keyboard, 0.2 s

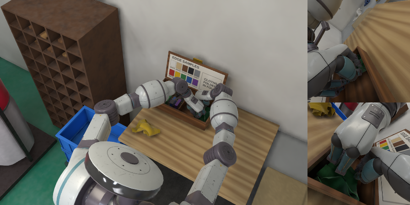R 296 1470 1213, 12 97 20, -83 -1 55, 0, tips 24 44 154, 30 64 155, 7 63 154. L 250 1470 1139, 12 97 19, -84 0 54, 0, tips 24 -52 151, 31 -70 154, 6 -68 153. Base. Camera 1524, 0 77 64, 100 1 0

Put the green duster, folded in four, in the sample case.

R> a4 f2 w2 L> a4 f3 w2
